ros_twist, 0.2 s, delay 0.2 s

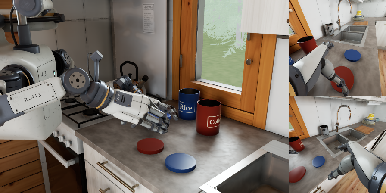R 438 -193 238, 22 56 -80, 97 -19 13, 96, tips 15 -12 123, 21 103 125, 4 106 126, -12 107 122, -28 104 103. L 449 95 94, 20 -55 -81, -98 -2 -22, 96, tips 15 36 106, 21 -130 107, 4 -131 108, -13 -131 105, -31 -125 83. Camera 507 -868 534, -9 94 -32, 100 9 -2

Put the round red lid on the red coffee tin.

right_twist: {linear: {x: 0.000, y: 0.000, z: 0.000}, angular: {x: 0.00, y: 0.00, z: 0.00}}
right_gripper: {position: 0.096}
right_thumb: {thumb_x: 0.000, thumb_y: 0.000, thumb_z: 0.000}
right_index: {index_x: 0.000, index_y: 0.000, index_z: 0.000}
right_middle: {middle_x: 0.000, middle_y: 0.000, middle_z: 0.000}
right_ring: {ring_x: 0.000, ring_y: 0.000, ring_z: 0.000}
right_little: {little_x: 0.000, little_y: 0.000, little_z: 0.000}
left_twist: {linear: {x: -0.006, y: -0.007, z: -0.005}, angular: {x: -0.02, y: 0.03, z: 0.04}}
left_gripper: {position: 0.096}
left_thumb: {thumb_x: 0.000, thumb_y: 0.000, thumb_z: 0.000}
left_index: {index_x: 0.000, index_y: 0.000, index_z: 0.000}
left_middle: {middle_x: 0.000, middle_y: 0.000, middle_z: 0.000}
left_ring: {ring_x: 0.000, ring_y: 0.000, ring_z: 0.000}
left_little: {little_x: 0.000, little_y: 0.000, little_z: 0.000}
